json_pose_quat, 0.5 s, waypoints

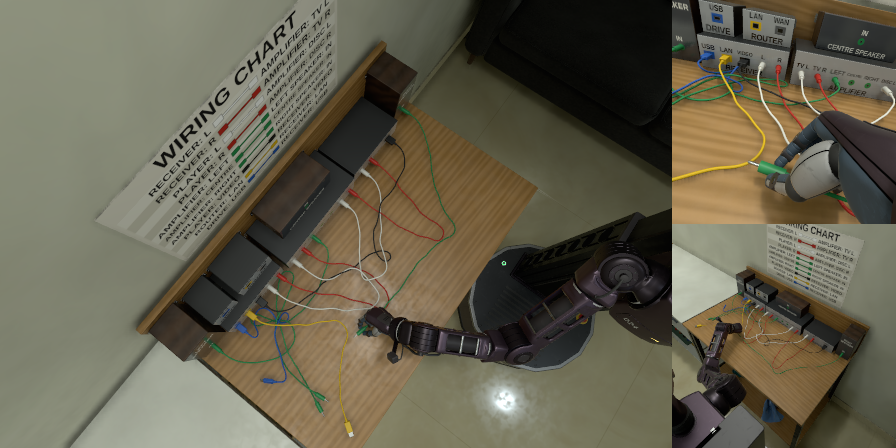R 519 -525 40, 48 -14 -87, -27 -96 0, 2, tips 13 29 105, 13 49 105, 5 37 54, -8 35 49, -18 34 44. Base. Camera 561 -583 1240, -19 -15 -97, -61 79 0
{"arm": {"position": [0.519, -0.525, 0.040], "rotation": [0.037, 0.957, -0.132, 0.255], "gripper": 0.002, "thumb": [0.013, 0.029, 0.105], "index": [0.013, 0.049, 0.105], "middle": [0.005, 0.037, 0.054], "ring": [-0.008, 0.035, 0.049], "little": [-0.018, 0.034, 0.044]}, "base": [0.000, 0.000, 0.000]}

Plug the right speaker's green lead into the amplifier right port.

{"arm": {"position": [0.520, -0.526, 0.090], "gripper": 0.000, "thumb": [0.013, 0.037, 0.102], "index": [0.014, 0.042, 0.103], "ring": [-0.009, 0.036, 0.048], "little": [-0.018, 0.035, 0.044]}}
